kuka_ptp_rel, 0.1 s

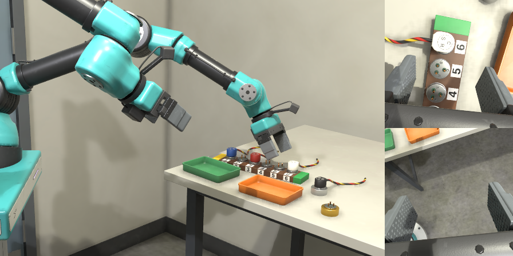R joints 15 5 113 41 27 92, 528 -384 299, 68 37 -64, 53 -85 7, 94. L joints -11 65 59 -7 32 155, 873 70 78, 42 -32 -85, -61 -79 0, 80. Camera 486 -1563 609, 8 96 -27, 100 -7 2

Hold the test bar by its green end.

L: PTP_REL {A1 0.18, A2 1.09, A3 -0.94, A4 0.34, A5 -0.03, A6 -0.66}
